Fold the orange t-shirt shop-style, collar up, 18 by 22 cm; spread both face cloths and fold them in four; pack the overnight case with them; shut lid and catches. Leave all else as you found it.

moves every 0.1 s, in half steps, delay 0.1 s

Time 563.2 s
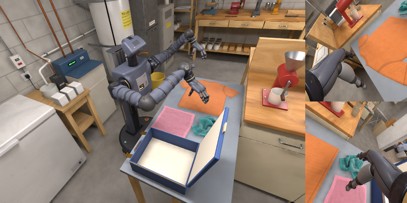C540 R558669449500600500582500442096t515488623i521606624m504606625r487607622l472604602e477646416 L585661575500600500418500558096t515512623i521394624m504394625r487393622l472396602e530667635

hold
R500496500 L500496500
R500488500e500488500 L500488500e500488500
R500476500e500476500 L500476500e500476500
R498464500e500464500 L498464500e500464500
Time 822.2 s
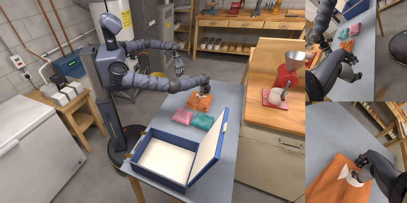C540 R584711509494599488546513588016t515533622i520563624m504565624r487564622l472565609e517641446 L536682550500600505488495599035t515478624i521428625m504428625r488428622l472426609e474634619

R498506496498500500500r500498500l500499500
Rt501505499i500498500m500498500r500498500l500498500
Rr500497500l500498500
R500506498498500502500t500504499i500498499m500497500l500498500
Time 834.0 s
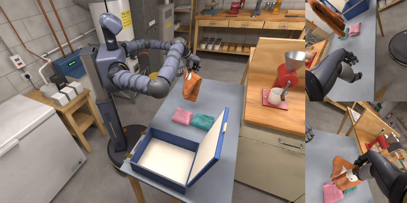C540 R548630470500600500592500539001t515541623i521557624m504557624r487553622l473555609e495602388 L536682550500600505488495599035t515478624i521428625m504428625r488428622l472426609e474634619

hold
hold
hold
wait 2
B500500496
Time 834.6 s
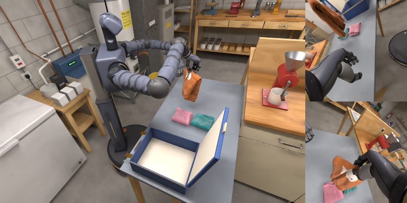C540 R548630470500600500592500539001t515541623i521557624m504557624r487553622l473555609e495602388 L536682550500600505488495599035t515478624i521428625m504428625r488428622l472426609e474634619

B500500485
R500500500 B500500469
R500500496 L500500496 B500500454
B500500443
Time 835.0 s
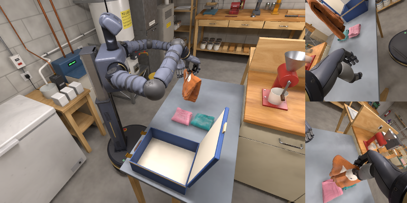C540 R546630460500600499595500531001t515541623i521557624m504557624r487553622l473555609e486602382 L540682540500600505496495600035t515478624i521428625m504428625r488428622l472426609e483634614

L499498494 B500500435
R498500498 B500500429
B500500427
R498498498 L500500500 B500500429
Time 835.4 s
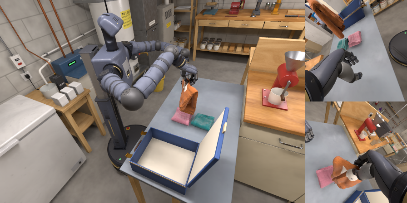C540 R536630436500600500599500514001t515541623i521557624m504557624r487553622l473555609e467602372 L545682516501600505514495599035t515478624i521428625m504428625r488428622l472426609e500634601

B500500434
B500500442
R500498504 B500500452
B500500466
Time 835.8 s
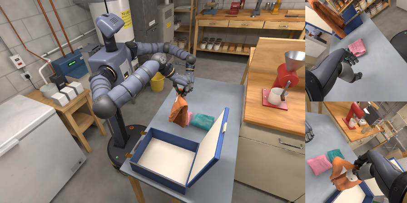C540 R522630414500600500600500495001t515541623i521557624m504557624r487553622l473555609e441602364 L546682490502600505533495594035t515478624i521428625m504428625r488428622l472426609e519634582

L500500504 B500500481
R502500504
L501500506
R502500504 L500500504
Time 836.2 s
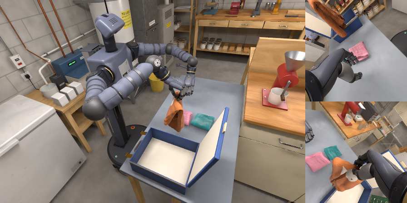C540 R518630409500600500600500490001t515541623i521557624m504557624r487553622l473555609e432602362 L545682484502600505537495593035t515478624i521428625m504428625r488428622l472426609e524634574

hold
hold
hold
hold
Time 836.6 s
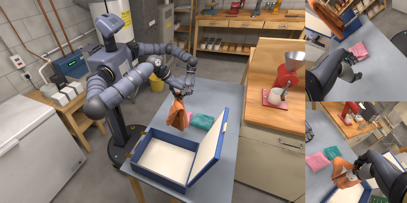C540 R518630409500600500600500490001t515541623i521557624m504557624r487553622l473555609e433602362 L545682484502600505537495593035t515478624i521428625m504428625r488428622l472426609e524634575

hold
hold
R486490485500496500500
R474480471500494500500
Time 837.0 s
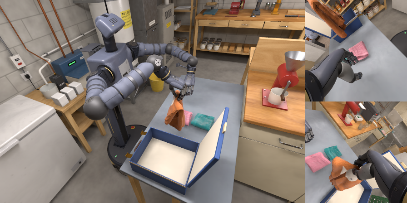C540 R518630409500600500600500491001t515541623i521557624m504557624r487553622l473555609e433602362 L546682485502600505537495593035t515478624i521428625m504428625r488428622l472426609e524634575

R468474463500492500500
R468476463500492500500
R470480463500492500500
R471484461500492500500
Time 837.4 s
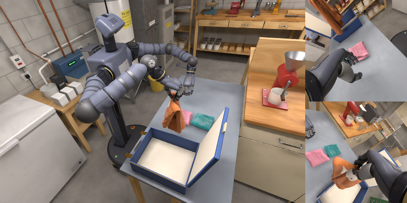C540 R512625401500600500600500496001t515541623i521557624m504557624r487553622l473555609e425603360 L545682484502600505537495593035t515478624i521428625m504428625r488428622l472426609e524634575

R469488455500492500500
R468492451500490500500
R468494449500490500500
R468498449500490500500
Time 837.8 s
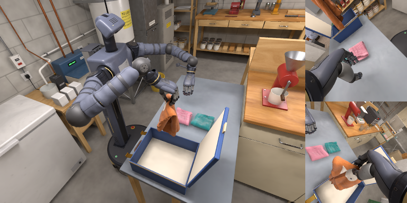C540 R505623391500600500600500503001t515541623i521557624m504557624r487553622l473555609e415606359 L545682484502600505537495593035t515478624i521428625m504428625r488428622l472426609e524634575

R468500447500490500500
R468500445500488502500
R468500445500488502500
R470500445500490500500
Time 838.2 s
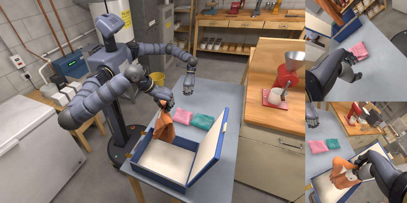C540 R497623378500600500599500512001t515541623i521557624m504557624r487553622l473555609e404610358 L545682484502600505537495593035t515478624i521428625m504428625r488428622l472426609e524634575

R468500445500490500500
R468500447500490500500
R468500447500490500500
R468500445500490500500
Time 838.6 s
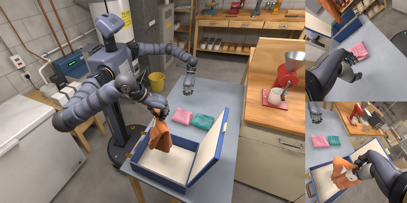C540 R491623368500600500598500519001t516541623i521557624m504557624r487553622l473555609e399611358 L545682484502600505537495593035t515478624i521428625m504428625r488428622l472426609e524634575

R468502445500490500500
R468502445498490500500
R468500445498490500500
R470500447500488500500
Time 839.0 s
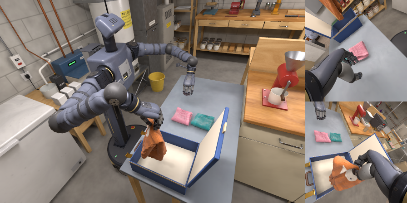C540 R484623356500600500596500526001t516541623i521557624m504557624r487553622l473555609e394613359 L545682484502600505537495593035t515478624i521428625m504428625r488428622l472426609e524634575

R470500447500488500500
R468500445500490502500
R468500447500490502500
R470502449500490500500
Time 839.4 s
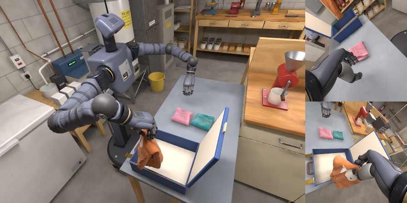C540 R478624344500600500594500534001t516541623i521557624m504557624r487553622l473555609e393614359 L545682484502600505537495593035t515478624i521428625m504428625r488428622l472426609e524634575

R472506451500490500500
R473510455498490500500
R477514460498486500500e506492501
R480520464500482500500
